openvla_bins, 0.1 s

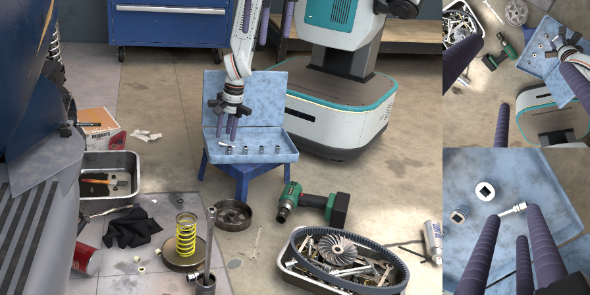R 17 -43 1495, -14 86 48, -95 2 -32, 40. L 111 -289 1131, -7 87 49, -76 -36 54, 107. Camera 862, 7 -87 -48

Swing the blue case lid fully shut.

121 125 125 127 120 118 88 127 128 138 128 134 132 224
